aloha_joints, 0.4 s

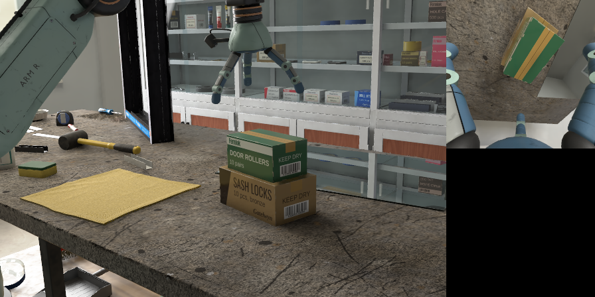R joints 4 32 53 0 84 9, 614 -41 272, 10 -1 -100, 97 -22 10, 142, tips 0 -99 136, 85 50 136, -85 50 136. Torso joints 312. Camera -241 -723 414, 72 65 -23, 67 -75 -3
[0.069, 0.564, 0.921, 0.006, 1.472, 0.154, 1.00, 0.000, -0.099, 0.136, 0.085, 0.050, 0.136, -0.085, 0.050, 0.136, 0.312]

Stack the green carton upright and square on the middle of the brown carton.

[0.069, 0.549, 0.943, 0.007, 1.469, 0.154, 1.00, 0.000, -0.099, 0.136, 0.086, 0.050, 0.136, -0.086, 0.050, 0.136, 0.312]
